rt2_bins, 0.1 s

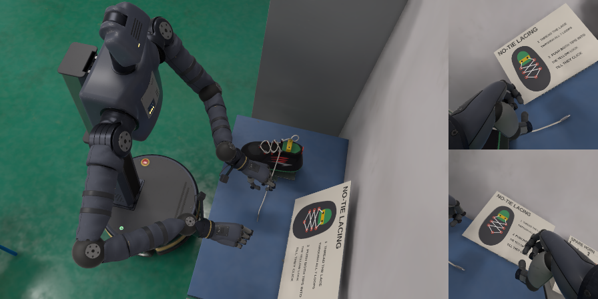R 527 -322 171, 49 17 -86, 87 -1 50, 5, tips 18 33 107, 18 61 108, 6 44 74, -10 40 66, -21 39 60. L 565 -111 112, 34 -15 -93, -93 4 -35, 9, tips 18 -30 106, 18 -64 108, 7 -44 74, -10 -40 66, -21 -39 60. Base. Camera 519 -818 1637, -8 48 -87, 97 23 4

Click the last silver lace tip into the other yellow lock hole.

0 128 128 128 128 128 128 242 128 128 128 128 128 128 128 128 128 128 128 128 128 128 128 129 118 114 124 129 131 234 128 128 128 128 128 128 128 128 128 128 128 128 128 128 128 128 128 128
